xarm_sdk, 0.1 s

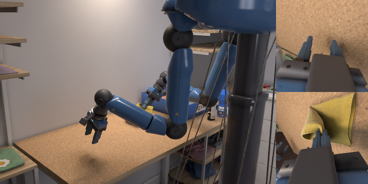R 543 -87 86, 18 61 -78, -4 -78 -62, 5. L 399 403 86, 42 0 -91, -91 1 -42, 49. Base. Camera -602 1085 615, 69 -67 -26, -69 -72 1
right.set_servo_cartesian([542.7, -86.6, 85.6, -141.4, -6.4, -8.4])
right.set_gripper_position(45)
left.set_servo_cartesian([398.5, 402.9, 85.7, -155.1, 0.2, -90.6])
left.set_gripper_position(442)
base.move(0.0, 0.0, 0.0)

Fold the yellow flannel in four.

right.set_servo_cartesian([542.9, -100.5, 69.0, -138.6, -6.3, -8.7])
right.set_gripper_position(44)
left.set_servo_cartesian([398.5, 403.1, 85.6, -155.1, 0.2, -90.6])
base.move(0.1, 0.0, 0.0)
